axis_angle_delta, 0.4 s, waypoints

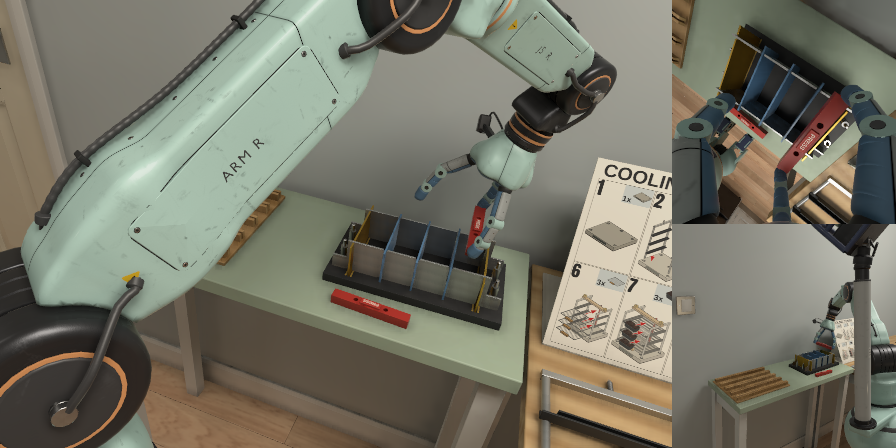R 483 -262 120, 0 35 -94, 0 -94 -35, 133, tips 0 -69 150, 71 35 147, -68 33 147. Base. Camera -199 -252 528, 79 22 -57, 32 -94 8

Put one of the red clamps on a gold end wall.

position: 0.0 -5.7 -2.6; rotation: -0.98 -0.16 -0.11 1.4; gripper: 11.8; thumb: 0.0 0.0 0.0; index: -1.6 -0.4 0.4; middle: 1.5 -0.3 0.3
